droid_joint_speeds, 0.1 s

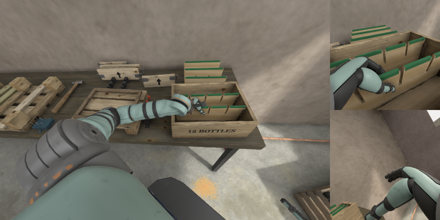R joints -33 12 -10 139 25 -5 57, 344 -190 949, 71 70 -12, 70 -66 27, 81, tips 13 -10 103, 18 89 104, 3 90 105. L joints 26 48 -33 119 40 -80 128, 508 186 870, 31 -54 -78, -81 -58 8, 1, tips 12 -25 107, 17 -38 99, 4 -39 98. Torso joints 248. Base. Head 40 46. Camera 114 53 1368, 44 45 -78, 64 -76 -8

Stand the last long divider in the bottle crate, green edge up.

[0.00, 0.00, 0.00, 0.00, 0.00, 0.00, 0.00, 0.00, 0.000, 0.000, 0.000, 0.000, 0.000, 0.000, 0.000, 0.000, 0.000, 0.00, -0.02, -0.02, -0.03, -0.03, 0.03, -0.01, 1.00, 0.000, 0.000, 0.000, 0.000, 0.000, 0.000, 0.000, 0.000, 0.000, 0.000, 0.000, 0.000, 0.00, 0.00, 0.00]
